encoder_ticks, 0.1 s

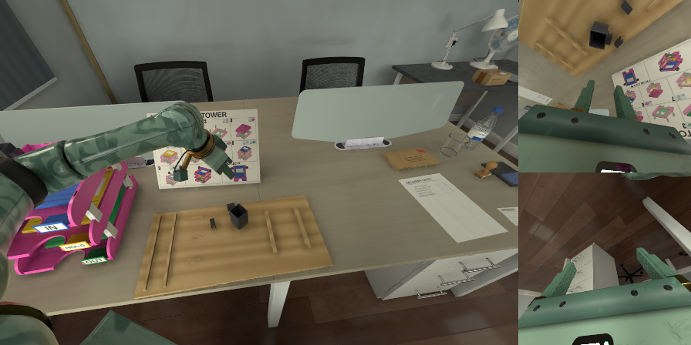R joints -45 -3 19 122 39 -59 -8, 170 -327 724, 41 0 -91, -2 100 0, 110. L joints 59 58 -56 112 90 -89 48, 511 265 992, 39 -18 -90, 43 90 0, 36. Torso joints 364. Base. Head 20 44. Camera 135 26 1404, 68 25 -69, 34 -94 0
1535,2017,2264,3440,2493,1379,1954,110,2724,2713,1407,3324,3076,1036,2598,36,364,0,0,2048,2275,2548

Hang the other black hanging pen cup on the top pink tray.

1534,2014,2263,3442,2489,1380,1953,110,2722,2716,1409,3325,3076,1040,2595,36,364,4,-10,2049,2275,2549
